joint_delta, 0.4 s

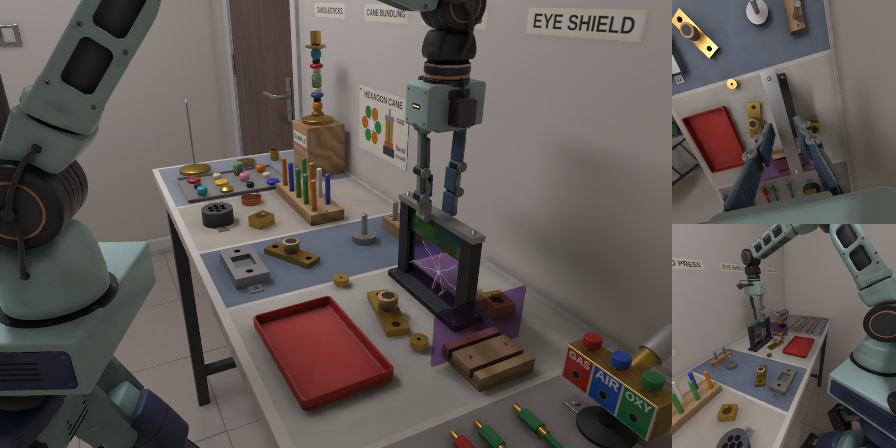R joints -6 30 10 81 -6 70 83, 563 127 167, 0 0 -100, 91 41 0, 35. Torso joints 345. Base. Camera 399 -592 461, 1 91 -41, 100 -2 -1

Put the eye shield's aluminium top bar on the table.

R501499500501501499499479 B500500500
